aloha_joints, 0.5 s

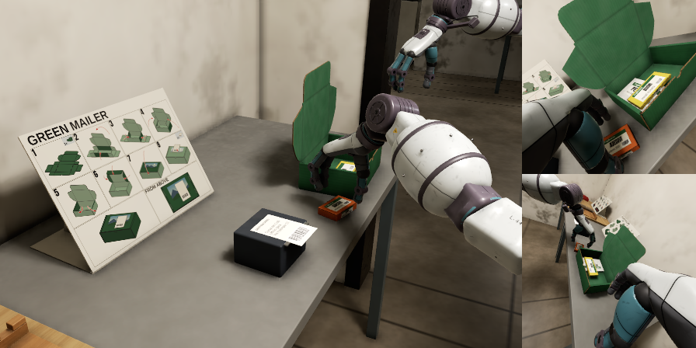R joints 82 72 -48 125 82 -66 4, 609 -259 224, 2 -1 -100, 71 71 0, 80, tips 21 8 153, 29 109 155, 6 108 154. L joints 61 47 -38 116 42 -73 28, 708 195 63, 4 -1 -100, -94 33 -4, 81, tips 21 -7 153, 29 -108 155, 6 -108 154. Torso joints 431. Base. Camera 477 1266 596, 34 -84 -42, -93 -38 0
[1.073, 0.825, -0.663, 2.031, 0.726, -1.272, 0.487, 0.68, 0.021, -0.007, 0.153, 0.029, -0.108, 0.155, 0.006, -0.108, 0.154, 1.439, 1.250, -0.830, 2.190, 1.437, -1.153, 0.076, 0.67, 0.021, 0.008, 0.153, 0.029, 0.109, 0.155, 0.006, 0.108, 0.154, 0.431, 0.000, 0.000, 0.000]

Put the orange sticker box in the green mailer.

[1.017, 0.814, -0.679, 1.995, 0.675, -1.201, 0.477, 0.67, 0.022, -0.008, 0.153, 0.029, -0.109, 0.155, 0.006, -0.108, 0.154, 1.439, 1.250, -0.830, 2.189, 1.438, -1.152, 0.076, 0.68, 0.021, 0.009, 0.153, 0.029, 0.109, 0.155, 0.006, 0.109, 0.154, 0.431, 0.000, 0.000, 0.000]
